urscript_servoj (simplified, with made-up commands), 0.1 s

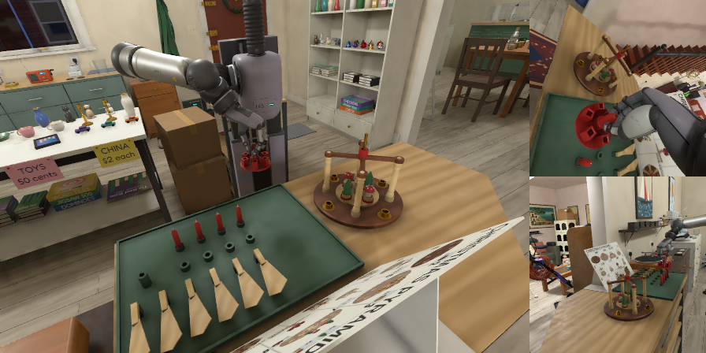R joints 139 59 48 114 -54 -48 -24, 451 -114 205, 0 0 -100, 46 89 0, 11, tips 12 25 105, 18 51 106, 3 46 105, -11 43 102. Torso joints 744. Base. Camera 1015 -211 485, -82 17 -54, 25 97 -7
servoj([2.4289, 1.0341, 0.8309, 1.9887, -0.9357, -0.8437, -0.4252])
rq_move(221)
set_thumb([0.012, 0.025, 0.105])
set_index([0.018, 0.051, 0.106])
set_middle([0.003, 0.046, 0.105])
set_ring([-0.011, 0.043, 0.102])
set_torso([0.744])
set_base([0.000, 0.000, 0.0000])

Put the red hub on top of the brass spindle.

servoj([2.4126, 0.8097, 0.9440, 1.8555, -0.8277, -0.8406, -0.3351])
rq_move(255)
set_thumb([0.013, 0.030, 0.104])
set_index([0.018, 0.046, 0.104])
set_middle([0.003, 0.046, 0.106])
set_base([0.000, 0.000, -0.0001])
